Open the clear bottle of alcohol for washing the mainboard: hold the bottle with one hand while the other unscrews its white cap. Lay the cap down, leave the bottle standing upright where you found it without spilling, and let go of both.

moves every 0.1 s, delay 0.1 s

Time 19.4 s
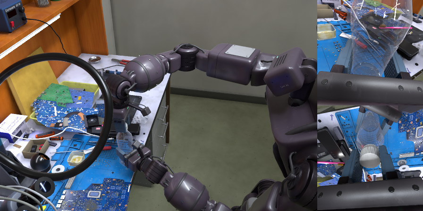C537 R464673442500600500491500400033e524632505 L461702447427500569569501573053e567722372

R500497500500470500500
R500495500500479500500
R500496500500489500500
hold
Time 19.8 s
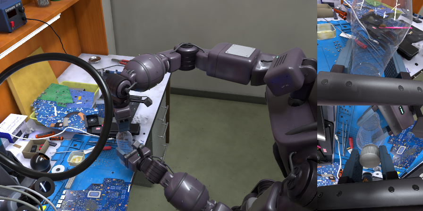C537 R464671442499600500537501407033e524631505 L461702447427500569569500573053e567722372

hold
hold
R500494501
R501487504
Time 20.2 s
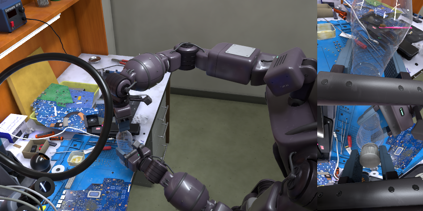C537 R464671442499600501540501408033e524631505 L461702447427500569569500573053e567722372

R504481518500502500500
R507481534500505502500
R509490549499509508500
R510502557499511515500
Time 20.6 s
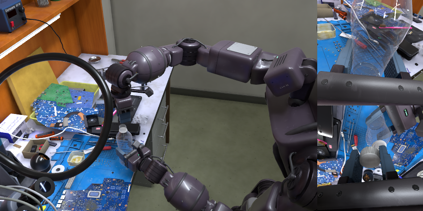C537 R465664449498600501537501407033e527628511 L461702447427500569569500573053e567722372

R510510562500512518500
R510513562500513517500
R511517562501514514500
R512521563501514510500 L500500500
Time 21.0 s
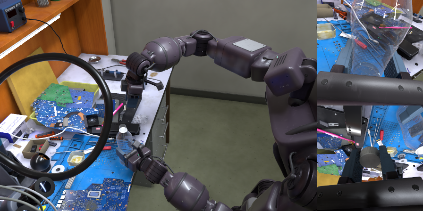C537 R469667475475597502519507402033e544629533 L461702447427500569569500573053e567722372

R513525562501514505500
R513528560500514501500
R513533557499515497500
R514537555497515494500e522504512
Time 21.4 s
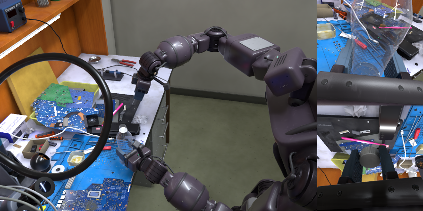C537 R474677501467594509497508400033e561631546 L461702447427500569569500573052e567722372

R514542549495515489500
R513545542493513485500
R511549532492508484500
R509549524493504485500
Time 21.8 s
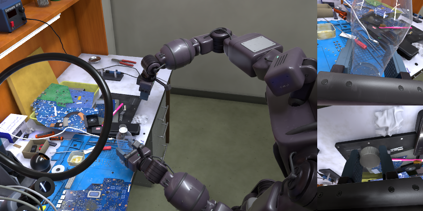C537 R479695522484598507477504403033e567635549 L461702447427500569569500573052e567722372

R506544514495501489500
R503537507498500494500
R502527503
R501519501
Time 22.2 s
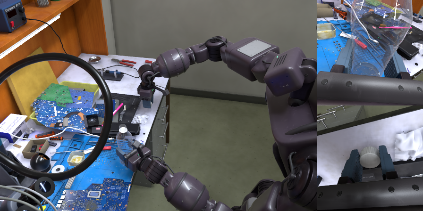C537 R482714529501600500474500403033e564644546 L461702447427500569569500573052e567722372

R500510501
R500506500
R500503500
hold
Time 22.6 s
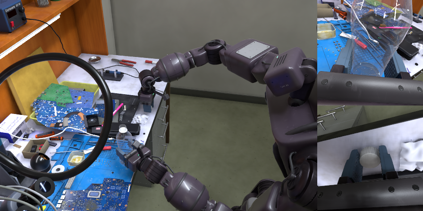C537 R482719530501600500474500403033e563647545 L461702447427500569569500573052e567722372

hold
R500501500500500500521 L500500500500500500540
L500500500500500500540
L500500500500500500540
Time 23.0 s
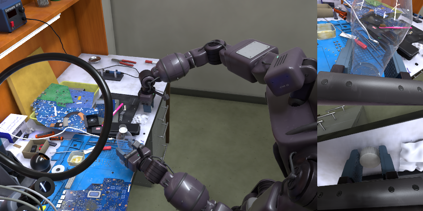C537 R482719530500600500474500403033e563647545 L461702447427500569569500573052e567722372

L500500500500500500540
L500500500500500500539
hold
R500500500
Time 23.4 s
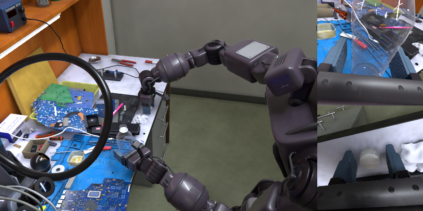C537 R482720530501600500474500403054e563647545 L461702447427500569569500573084e567722372

hold
hold
hold
hold
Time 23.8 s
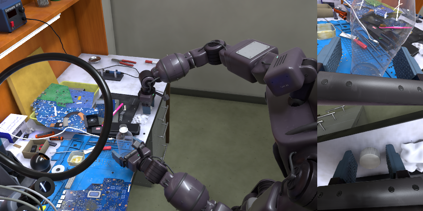C537 R482720530500600500474500403054e563647545 L461702447427500569569500573094e567722372

hold
R500495500 L502500498
R500488500 L506500495
R501477499500500501500 L512500489
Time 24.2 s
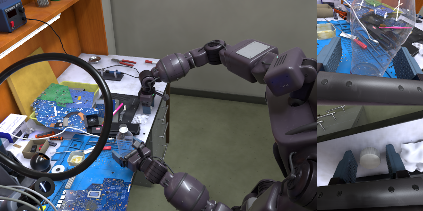C537 R482719530501600500474500403054e563647545 L461702446427500569569500573094e567722372

R503470498501500502519 L518500483
R505466497503500506500 L522500479
R506467497504500509537 L524499477
R507471497506500512500 L526497475
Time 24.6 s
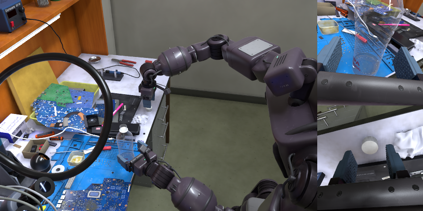C537 R483708529496600502474501403054e567640548 L468702440427500569569500573094e575725367

R508476496507500513540 L526495475
R509479495506500513500 L524492477
R509481495505500511500 L521491480
R507486496504500508500 L515492486
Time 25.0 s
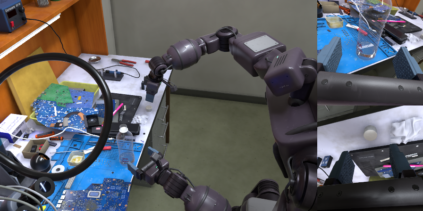C537 R487696527478597511474505404072e576633553 L479700429427500569569500573094e586727361

R505492497502500505500 L508494492
R503497499501500502500 L503497497
L501499499
hold
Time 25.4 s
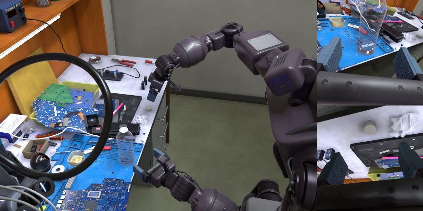C537 R489692526470594515473507404094e581630555 L483697425427500569569500573094e590727359

hold
hold
hold
hold
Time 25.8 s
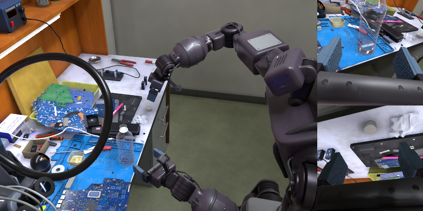C537 R489692526470594515473507404094e581630554 L484697425427500569569500573094e590727358

hold
hold
hold
hold
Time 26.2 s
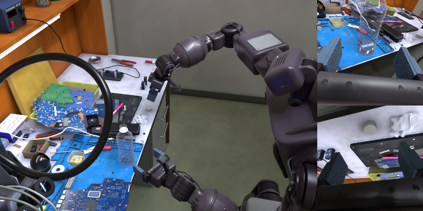C537 R489692526470594515473507404094e581630555 L483697425427500569569500573094e590727358

done
